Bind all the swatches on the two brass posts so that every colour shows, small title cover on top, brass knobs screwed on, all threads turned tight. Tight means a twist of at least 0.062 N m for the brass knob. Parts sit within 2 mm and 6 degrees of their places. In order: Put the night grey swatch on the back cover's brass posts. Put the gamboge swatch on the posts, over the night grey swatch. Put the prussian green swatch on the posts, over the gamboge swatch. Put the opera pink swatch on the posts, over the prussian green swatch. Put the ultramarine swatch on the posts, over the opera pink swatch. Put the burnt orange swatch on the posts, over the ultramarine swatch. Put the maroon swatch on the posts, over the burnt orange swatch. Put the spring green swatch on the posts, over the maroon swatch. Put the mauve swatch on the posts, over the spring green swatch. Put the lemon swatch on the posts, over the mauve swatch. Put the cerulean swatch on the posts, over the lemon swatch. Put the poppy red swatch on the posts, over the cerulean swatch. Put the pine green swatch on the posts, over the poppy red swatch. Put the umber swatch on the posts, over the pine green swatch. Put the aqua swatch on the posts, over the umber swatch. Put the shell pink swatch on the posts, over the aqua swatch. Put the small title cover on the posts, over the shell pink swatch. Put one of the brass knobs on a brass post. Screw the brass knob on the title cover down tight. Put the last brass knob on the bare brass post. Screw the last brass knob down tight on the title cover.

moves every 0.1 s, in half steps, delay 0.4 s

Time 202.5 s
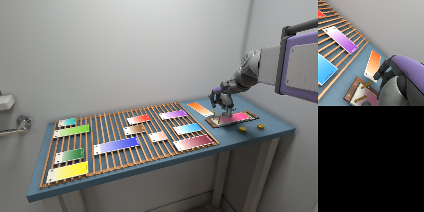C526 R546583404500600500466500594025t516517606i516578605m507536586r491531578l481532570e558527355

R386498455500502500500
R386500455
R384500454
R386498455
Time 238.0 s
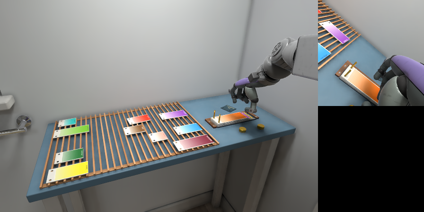C526 R567576398500600500467500594025t516517607i516579605m506536586r491531578l482532570e576522349

hold
hold
R487502492
R470504483
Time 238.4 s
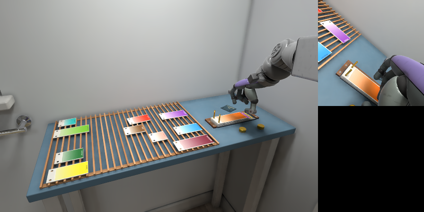C526 R567577399500600500467500594025t516517607i516579605m506536586r491531578l482532570e576522349

R444508468
R426512459
R411518450
R403522447
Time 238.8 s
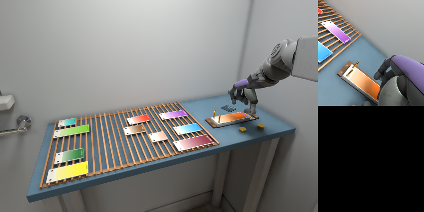C526 R565577398500600500467500594025t516517607i516579605m506536586r491531578l482532570e576522349

R402528445
R401530447
R407534450
R418536456
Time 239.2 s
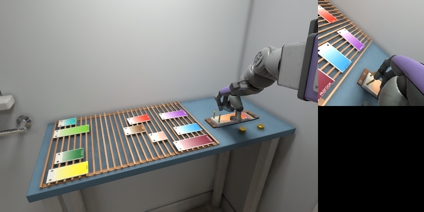C526 R548581389500600500467500594025t516517607i516579605m506536586r491531578l482532570e561524339

R443536468
R467530480
R486518489
hold
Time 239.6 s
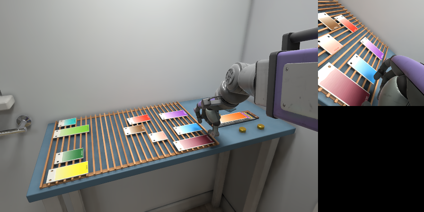C526 R532586380500600500467500594025t516517607i516579605m506536586r491531578l482532570e549528332

hold
hold
R502508500
R504518501
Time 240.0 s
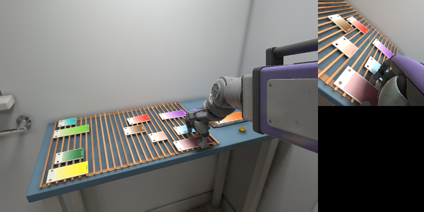C526 R525591376500600500467500594025t516517607i516579605m506536586r491531578l482532570e542533328

R504522501
R502520500
R500512500
hold
hold
